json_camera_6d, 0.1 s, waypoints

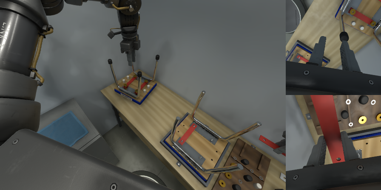R 604 234 505, 1 65 76, -72 53 -44, 29. L -58 -177 601, 1 65 76, 34 -72 61, 29. Base. Camera 753, 0 -65 -76
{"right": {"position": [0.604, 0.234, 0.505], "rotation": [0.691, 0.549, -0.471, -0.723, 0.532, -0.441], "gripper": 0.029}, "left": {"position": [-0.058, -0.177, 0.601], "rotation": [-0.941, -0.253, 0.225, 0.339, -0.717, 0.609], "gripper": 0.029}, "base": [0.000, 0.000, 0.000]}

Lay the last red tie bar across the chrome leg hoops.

{"right": {"position": [0.574, 0.223, 0.475], "rotation": [0.758, 0.496, -0.425, -0.653, 0.574, -0.494], "gripper": 0.000}, "left": {"position": [-0.059, -0.177, 0.601], "rotation": [-0.941, -0.258, 0.219, 0.339, -0.723, 0.602], "gripper": 0.029}, "base": [0.000, 0.000, 0.000]}
